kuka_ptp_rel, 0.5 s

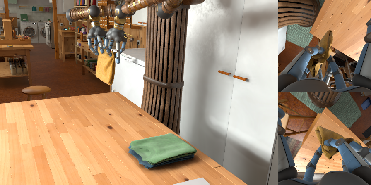R joints 33 81 -89 129 84 -82 21, 469 32 1147, -3 24 -97, 27 94 22, 195, tips 0 -142 158, 12 -1 176, 0 120 173, -12 1 175. L joints 69 105 -101 143 93 -55 -35, 446 194 1157, 4 -28 -96, 29 92 -25, 195, tips 0 151 152, 13 -1 178, 0 -121 173, -10 1 176. Torso joints 473. Base. Camera 1269 1788 1440, -52 -81 -28, -84 53 3

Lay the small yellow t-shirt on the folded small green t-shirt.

L: PTP_REL {A1 -0.04, A2 0.01, A3 0.01, A4 0.02, A5 -0.01, A6 -0.01, A7 0.07}
SET_base({forward 0.0, left 10.0, turn_left 0.02})
